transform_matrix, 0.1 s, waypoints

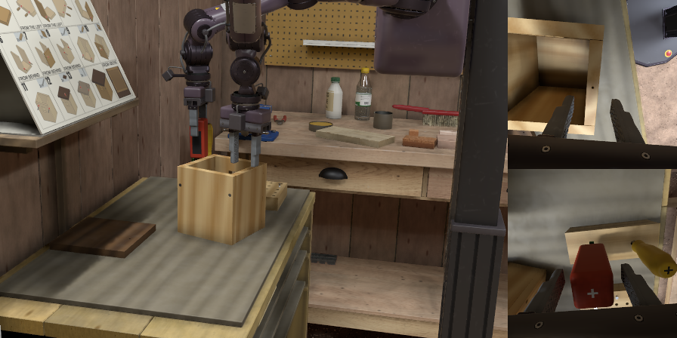R 621 -189 210, -2 0 -100, 3 -100 0, 70. L 418 75 204, 0 -2 -100, -96 30 -1, 45. Base. Camera 19 1569 595, 24 -94 -26, -97 -25 2
right matrix: 0.999 0.035 -0.022 0.621 0.035 -0.999 -0.004 -0.189 -0.023 0.003 -1.000 0.210; gripper: 0.070
left matrix: -0.297 -0.955 0.002 0.418 -0.955 0.296 -0.017 0.075 0.016 -0.007 -1.000 0.204; gripper: 0.045
base: 0.000 0.000 0.000

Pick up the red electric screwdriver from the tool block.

right matrix: 0.999 0.035 0.005 0.620 0.035 -0.999 0.012 -0.190 0.006 -0.012 -1.000 0.175
left matrix: -0.297 -0.955 0.000 0.418 -0.955 0.297 -0.017 0.075 0.016 -0.005 -1.000 0.204
base: 0.000 0.001 0.000
